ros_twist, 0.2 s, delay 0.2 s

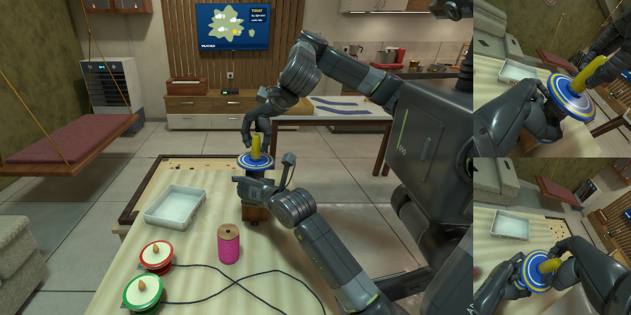R 460 -40 246, 0 0 -100, 79 -61 0, 33, tips 15 23 124, 24 71 126, 6 71 125, -10 41 62, -22 39 57. L 461 -35 136, -3 -93 -37, -100 3 0, 29, tips 16 -17 108, 16 -76 108, 6 -45 63, -10 -43 56, -22 -42 51. Base. Camera 422 574 537, 13 -87 -47, -99 -15 0

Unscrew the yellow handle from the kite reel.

right_twist: {linear: {x: 0.001, y: 0.002, z: 0.003}, angular: {x: 0.02, y: -0.03, z: -2.07}}
right_gripper: {position: 0.027}
right_thumb: {thumb_x: -0.001, thumb_y: 0.023, thumb_z: 0.000}
right_index: {index_x: 0.000, index_y: -0.030, index_z: 0.000}
right_middle: {middle_x: 0.000, middle_y: -0.019, middle_z: 0.000}
right_ring: {ring_x: 0.000, ring_y: 0.000, ring_z: 0.013}
right_little: {little_x: 0.002, little_y: 0.001, little_z: 0.006}
left_twist: {linear: {x: 0.000, y: 0.002, z: 0.000}, angular: {x: 0.00, y: 0.00, z: 0.00}}
left_gripper: {position: 0.014}
left_thumb: {thumb_x: 0.000, thumb_y: 0.000, thumb_z: 0.000}
left_index: {index_x: 0.000, index_y: 0.000, index_z: 0.000}
left_middle: {middle_x: 0.000, middle_y: 0.000, middle_z: 0.000}
left_ring: {ring_x: 0.000, ring_y: 0.000, ring_z: 0.000}
left_little: {little_x: 0.000, little_y: 0.000, little_z: 0.000}
cmd_vel: {linear: {x: 0.000, y: 0.000}, angular: {z: 0.00}}
